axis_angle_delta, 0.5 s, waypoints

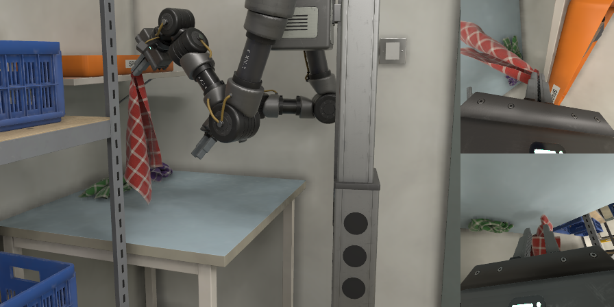R 365 -103 932, 53 45 -72, -66 75 -2, 24. L 503 36 1196, 71 -37 -60, 55 -25 80, 2. Base. Camera -79 1489 1236, 21 -96 -18, -98 -21 -1

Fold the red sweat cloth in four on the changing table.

right position: 0.0 0.0 0.0
left position: 0.1 -0.1 0.5; rotation: -0.24 -0.97 0.03 1.2; gripper: 0.3
